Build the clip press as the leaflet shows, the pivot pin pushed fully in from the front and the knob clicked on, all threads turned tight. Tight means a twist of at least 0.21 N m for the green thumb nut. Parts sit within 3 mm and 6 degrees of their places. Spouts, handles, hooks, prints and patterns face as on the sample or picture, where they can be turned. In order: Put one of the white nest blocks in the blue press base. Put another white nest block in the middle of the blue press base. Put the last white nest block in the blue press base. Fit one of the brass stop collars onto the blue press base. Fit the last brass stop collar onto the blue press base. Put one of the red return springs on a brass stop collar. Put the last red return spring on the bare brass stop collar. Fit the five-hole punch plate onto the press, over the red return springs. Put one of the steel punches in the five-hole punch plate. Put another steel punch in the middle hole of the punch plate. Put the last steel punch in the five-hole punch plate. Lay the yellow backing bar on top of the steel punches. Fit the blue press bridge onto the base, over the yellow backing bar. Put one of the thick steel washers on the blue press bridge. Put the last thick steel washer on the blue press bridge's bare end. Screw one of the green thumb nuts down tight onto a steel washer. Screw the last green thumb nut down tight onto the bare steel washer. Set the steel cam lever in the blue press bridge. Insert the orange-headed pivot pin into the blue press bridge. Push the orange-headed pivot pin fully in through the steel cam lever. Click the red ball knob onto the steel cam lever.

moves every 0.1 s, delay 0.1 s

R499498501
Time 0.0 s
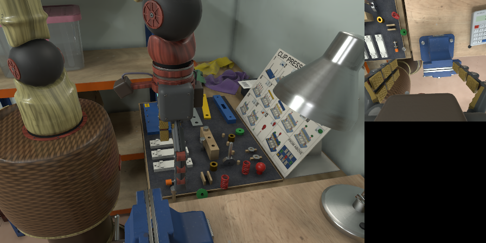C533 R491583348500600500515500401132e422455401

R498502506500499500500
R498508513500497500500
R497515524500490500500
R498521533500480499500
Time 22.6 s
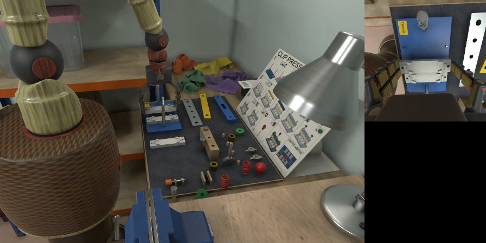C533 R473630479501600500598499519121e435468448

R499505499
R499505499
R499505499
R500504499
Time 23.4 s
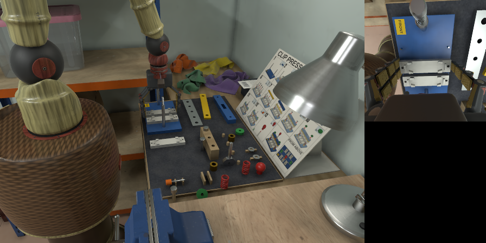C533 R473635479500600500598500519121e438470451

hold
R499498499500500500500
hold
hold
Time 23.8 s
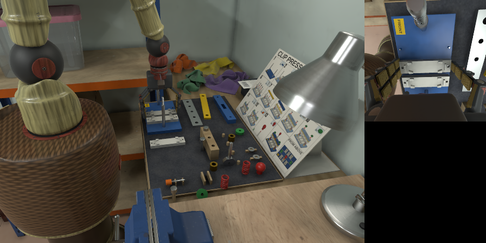C533 R473635479500600500598500519121e439471451

hold
hold
hold
R499498500500500500511
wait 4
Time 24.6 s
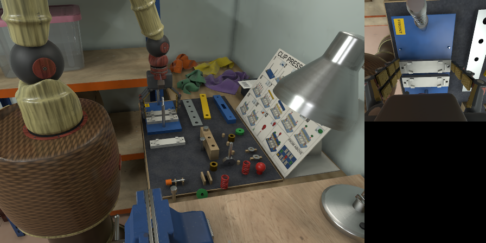C533 R473635479500600499598500519122e439471451

hold
hold
hold
hold
hold
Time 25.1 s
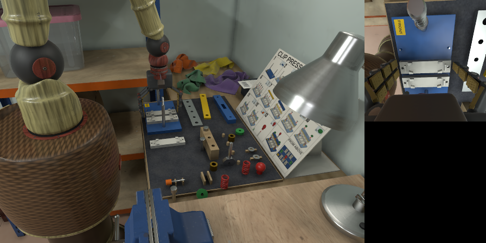C533 R473635479500600499598500519132e439471451

hold
R499499498
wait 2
R499498499
hold
R499493499
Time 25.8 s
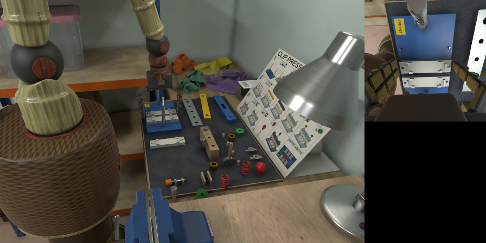C533 R473635479500600499598500519132e439471451

R499484499
R501480492
R503484480
R505493465
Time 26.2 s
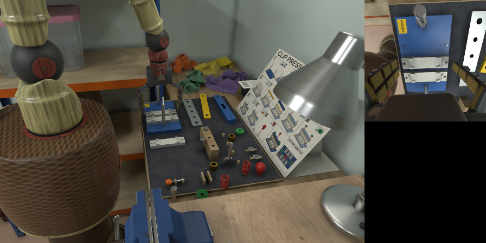C533 R474630477500600499598500519132e436468448

R508500454
R509505447500500500500
R509507444
R509507445
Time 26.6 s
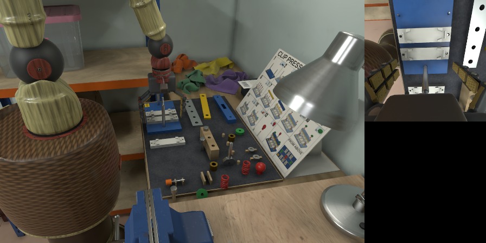C533 R478631456500600501598500520132e438466437

R509506447499500499500
R507505455
R505504466
R503502480
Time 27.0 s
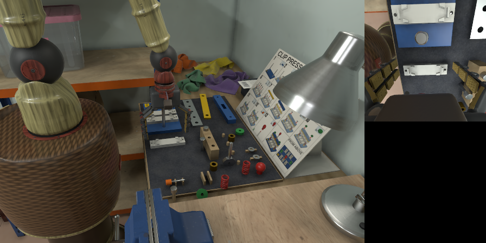C533 R481633439500600501598500520132e441467430

R501500491
hold
hold
R499500499
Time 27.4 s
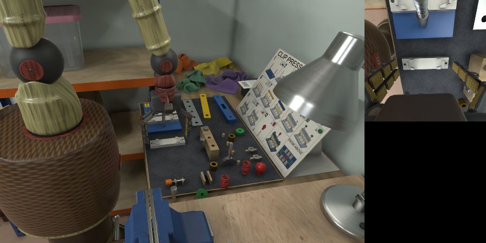C533 R482634436500600500598500520132e442468427

R500504499
R500509499
R500511499500501500500
R499509499
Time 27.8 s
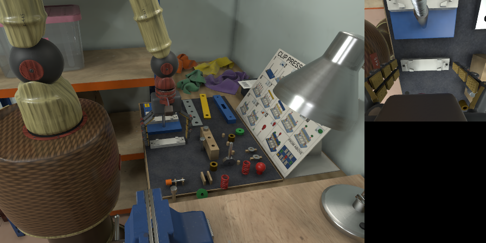C533 R482637436500600500598500519132e445470428

R499504499
hold
hold
R499498499500500500479
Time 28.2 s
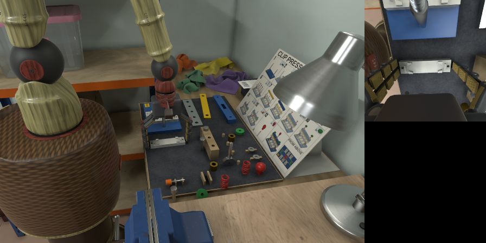C533 R482639436500600500598500519132e446471428

hold
hold
hold
hold
hold
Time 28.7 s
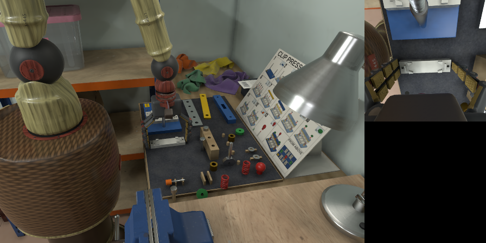C533 R482639436500600500598500519127e446471428

hold
hold
hold
hold
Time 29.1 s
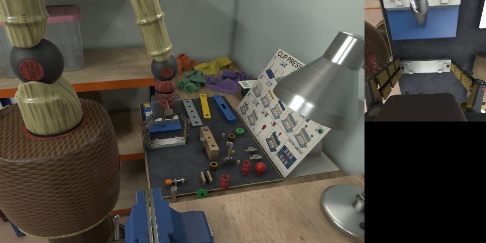C533 R482639436500600500598500519121e446471428

hold
hold
R499488499
R499475499
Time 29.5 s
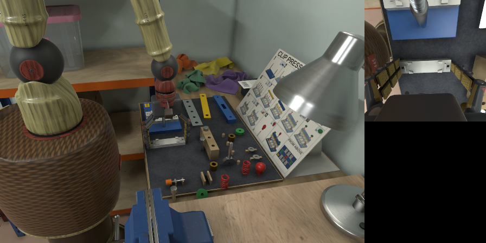C533 R482639436500600500598500519121e446471428

R499458501
R497447503
R498441507
R497442511
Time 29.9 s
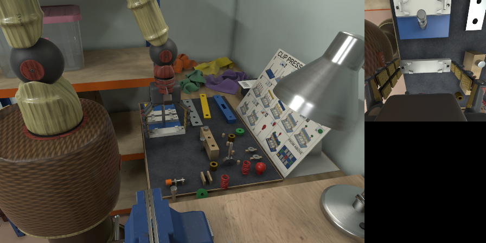C533 R481624437501600500598499519121e433462426

R496445519
R494450528
R492463540
R490478550
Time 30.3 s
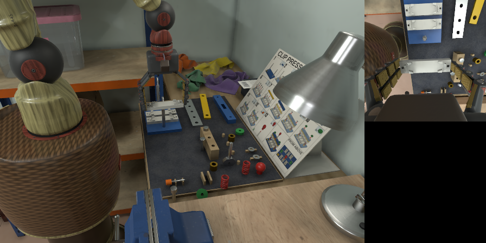C533 R480602444501600499598499519121e413454424

R489495555
R489507556
R489517555
R489523552
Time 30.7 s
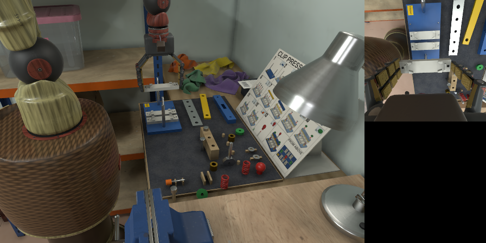C533 R476598465501600498598500519121e413454428

R491532546
R492541538502500500500
R494548527
R495550517
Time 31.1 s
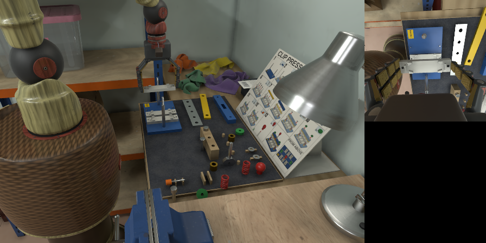C533 R472611485500600498598500519121e424459442

R497542508
R498530502
R499515500
hold
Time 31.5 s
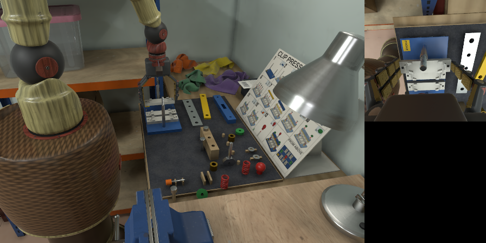C533 R471629489500600499598500519121e434468454

hold
hold
R499499499
R499501499
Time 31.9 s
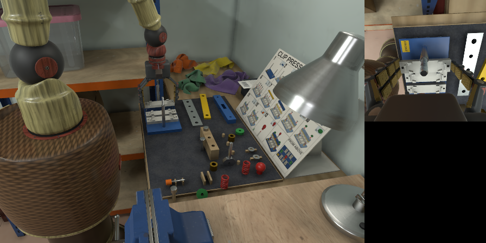C533 R471630490500600500598500519121e435469454

R499503499
R499504499
R500504499
R500504499
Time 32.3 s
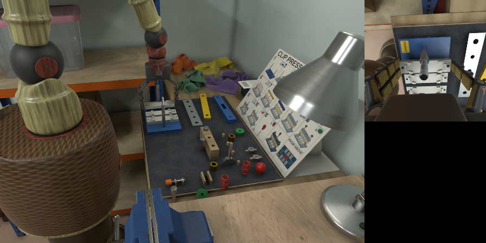C533 R471632489500600500598500519121e435470455

R500504499
R499504499
R499504499
R499504499
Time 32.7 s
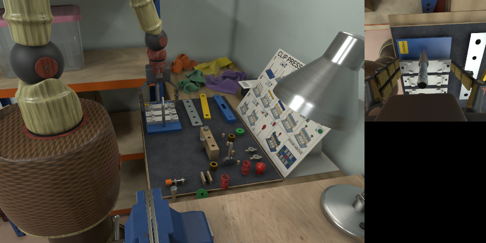C533 R471634490500600500598500519121e437471456

R499505499
R499504499
hold
R499498499
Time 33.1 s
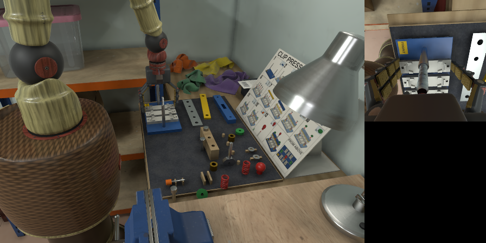C533 R471635489500600500598500519121e438472457

hold
hold
hold
hold
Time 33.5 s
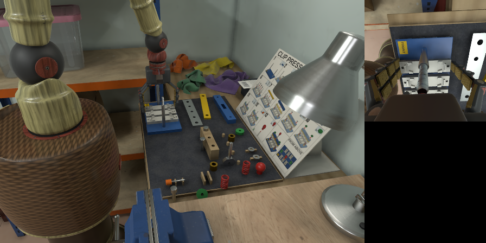C533 R471635489500600500598500519121e438472457

hold
R499499499500500500511
hold
hold
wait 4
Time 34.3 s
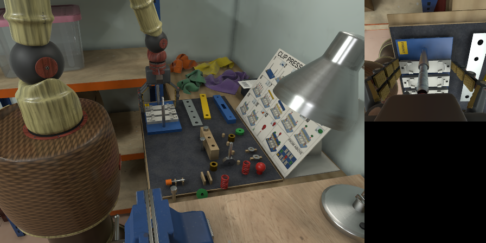C533 R471635490500600500598500519129e438472457

hold
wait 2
R499487499
R499475498500501500460
R501460496501502500460
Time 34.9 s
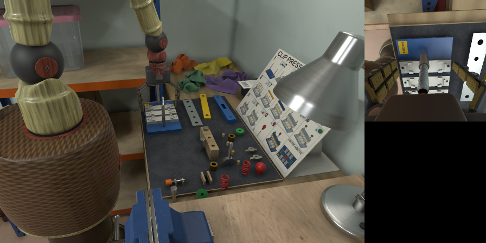C533 R471634489500600499598500519132e437471456

R502451493500503500460
R506446486500504500500
R510448479499506500500
R515454471500507500460
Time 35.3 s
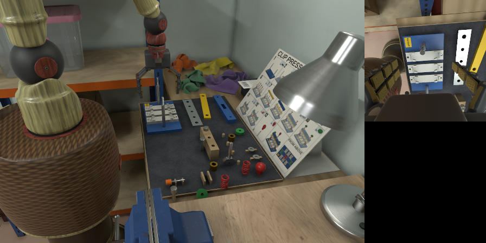C533 R473613486501600501599499514125e424459441

R519461464499508500460
R522471457499508501460
R525479453499507500460
R527487450499507500460
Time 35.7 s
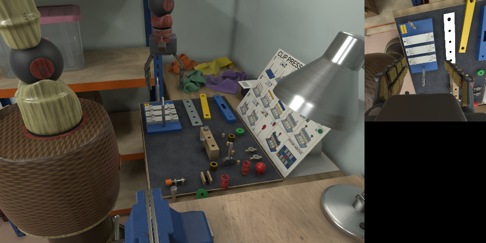C533 R480600474500600501600500505094e419455432

R527492449499508500460
R527498449499508500462
R527502449499507499500
R527504448498507499500
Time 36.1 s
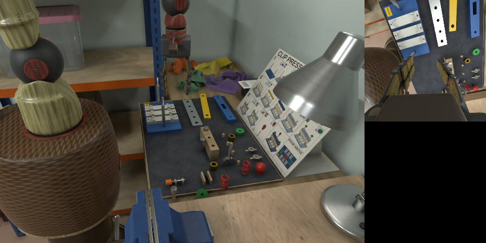C533 R491597454500600501600501495057e420455427

R527505448498508499500
R527507449499508500500
R526510449499507500500
R526514450499507499500
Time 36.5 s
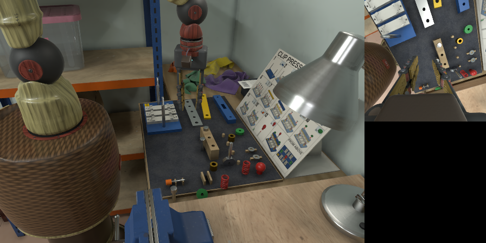C533 R504600431499600501599501483038e431457421

R526518451499507499500
R524525454499508499500
R522532458499507499500
R517539467499506499500
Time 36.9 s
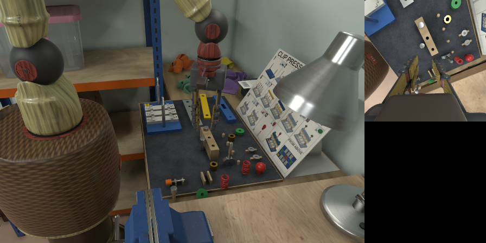C533 R513607415500600501597501474038e441461417

R512543476499505499500
R506538486
R502528494
R500513498
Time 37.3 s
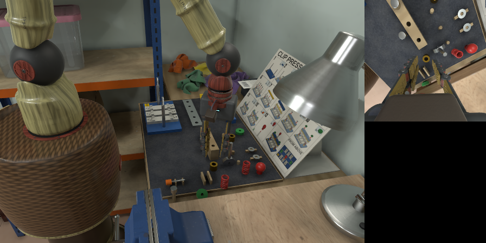C533 R519624404500600501595500468038e456472411

hold
R498500500499501500500
hold
hold
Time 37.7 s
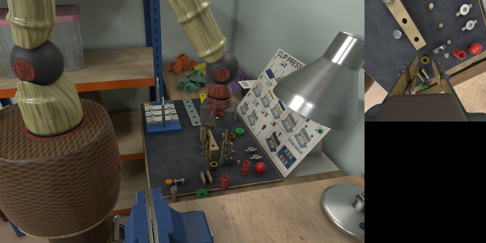C533 R519626404500600500595500467038e457472411

R500508500
R500517500
R499521500
R500515500
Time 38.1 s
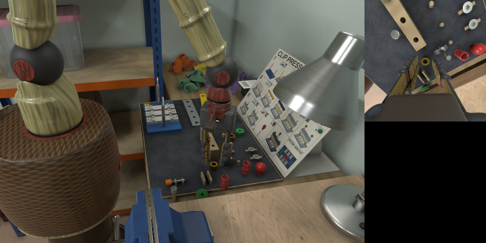C533 R519632404500600500594500467038e461476411

R499507500
hold
hold
R499498500500500500474
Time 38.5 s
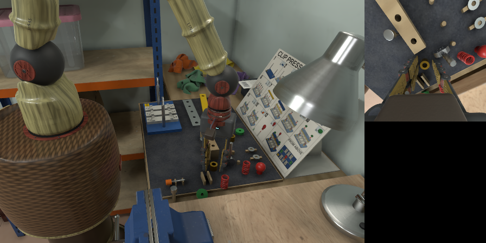C533 R519635404500600500594500467038e462477411

hold
hold
R499499500
hold
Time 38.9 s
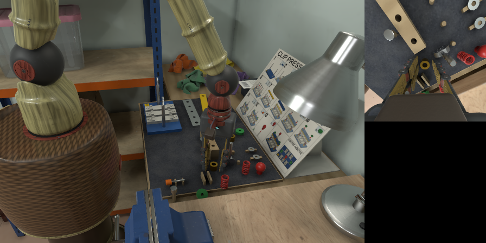C533 R519635404500600500594500467038e462477411

hold
hold
hold
hold
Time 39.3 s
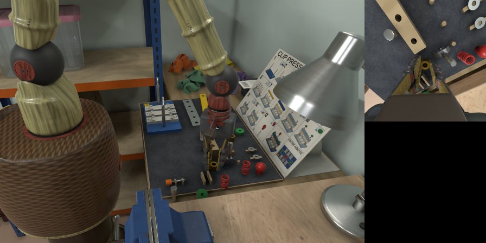C533 R519635404500600500594500467022e462477411

hold
hold
hold
hold
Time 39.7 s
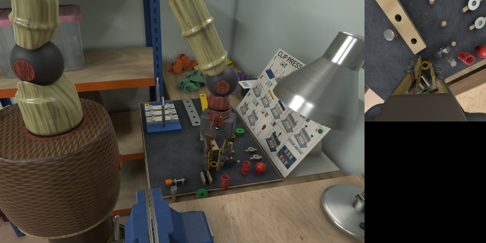C533 R519635404500600500594500467021e462477411

hold
R499498501
hold
hold
hold
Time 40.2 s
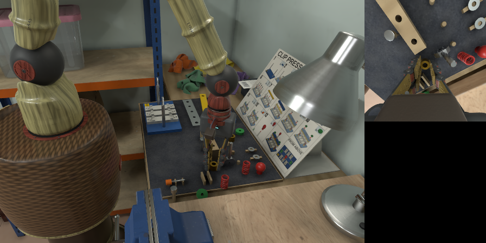C533 R519635404500600500594500467021e462477411

R499488500
R498475501500499500500
R494461507500496499500
R487454515500493500500
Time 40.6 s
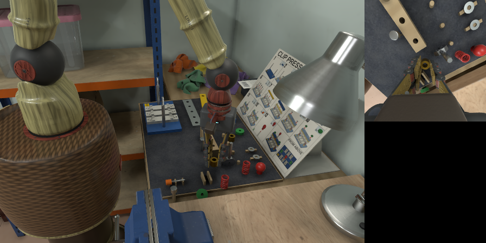C533 R519629405500600500595500468021e459474411

R479456525500491500500
R473464534500489501500
R469472539500488501500
R468476542501488501500
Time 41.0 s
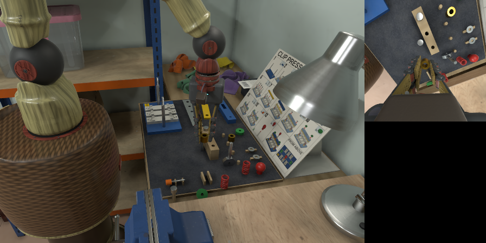C533 R510613416501600499598499481021e444464417

R467477542501488501500
R466477542501488501500
R466477542501488501500
R466478542501488501500
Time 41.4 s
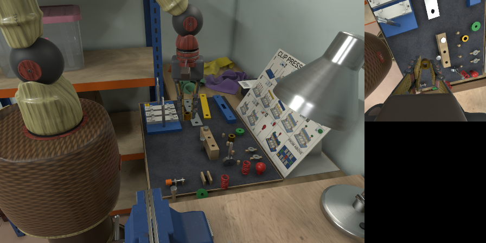C533 R497604433501600499600499498021e428457422

R467477541501488501500
R467478541501488501500
R469482538501490501500
R473488533501493501500
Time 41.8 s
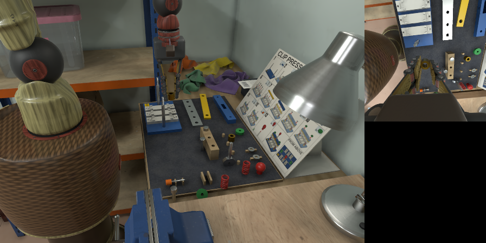C533 R482594451501600499599499516021e411453424

R482497522
R490506512
R496507504501499501500
hold
